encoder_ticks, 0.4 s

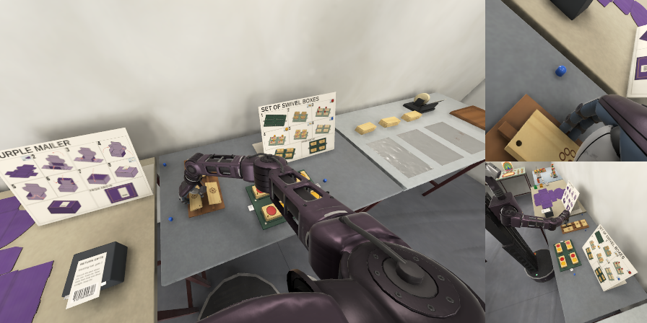R joints 63 9 -87 61 81 -56 -38, 506 54 25, -2 -24 -97, 7 97 -24, 50, tips 12 8 105, 20 71 105, 5 70 105, -8 34 55, -18 33 50. Torso joints 708. Base. Camera 125 -27 646, 62 -22 -76, -33 -94 0
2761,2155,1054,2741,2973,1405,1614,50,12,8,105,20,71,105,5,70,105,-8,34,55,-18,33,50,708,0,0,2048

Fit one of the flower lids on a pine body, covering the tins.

2761,2156,1053,2743,2972,1405,1616,32,14,31,101,19,58,104,5,58,103,-8,34,50,-17,34,46,708,0,0,2048
